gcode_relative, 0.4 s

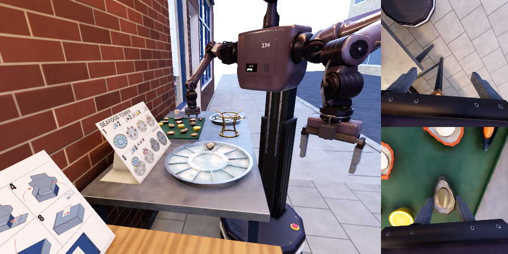R 87 -554 28, 0 0 -100, -84 54 0, 44. L 380 389 197, 0 0 -100, 0 100 0, 110. Base. Camera 974 535 482, -59 -74 -33, -77 63 -5

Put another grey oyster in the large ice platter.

T1 G91 G1 X-0.1 Y-0.3 Z5.9 A0.0 B0.0 C0.0 S37.8
